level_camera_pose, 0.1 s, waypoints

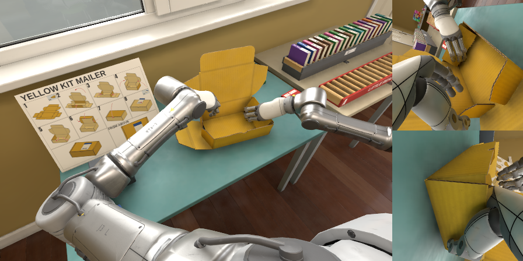R 210 621 637, -26 63 73, -94 1 -34, 37, tips 16 33 133, 25 89 136, 8 84 136, -13 79 129. L -10 536 557, -14 89 44, -95 0 -30, 43, tips 14 -21 134, 25 -80 135, 6 -80 135, -11 -81 131. Base. Camera 649, -5 75 66, 100 7 0
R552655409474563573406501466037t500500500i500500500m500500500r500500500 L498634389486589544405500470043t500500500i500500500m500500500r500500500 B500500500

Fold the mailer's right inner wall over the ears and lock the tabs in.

R553657409473559576406500466022t502507498i499498500m499494500 L497638391486589544405500470036t501496500i500505500m500504500r500504500 B500500501
